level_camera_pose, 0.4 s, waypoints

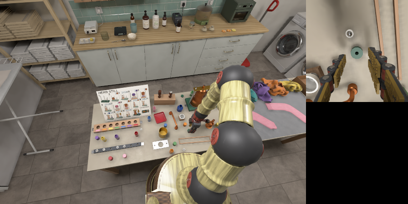R 316 1030 392, 0 100 -1, -7 -1 -100, 46. Base. Camera 1895, 0 84 54, 100 0 0
R579758348500600499493499400046 B500500500

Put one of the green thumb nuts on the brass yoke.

R579767348500600499496499400046
